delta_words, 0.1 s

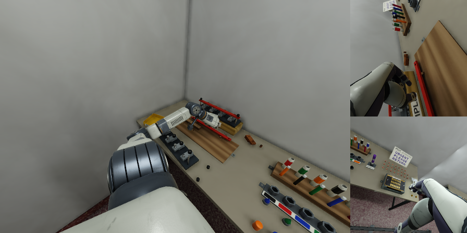R 461 174 -431, 0 100 0, 92 0 40, 96, tips 15 -12 123, 21 106 124, 4 106 125, -13 107 122, -28 104 102. L 244 508 587, 32 78 53, -86 0 52, 8, tips 15 -31 125, 16 -63 125, 6 -44 74, -10 -40 66, -21 -39 60. Base. Head 67 36. Camera 608, 0 59 81, 100 0 0

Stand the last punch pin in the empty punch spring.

R right 0 L right 51 down 4 away 11 tipnear 3 cw 3 tipleft 2 open 1t500500500i500500500m499500500r500500500l500500500 B500500500 E500500
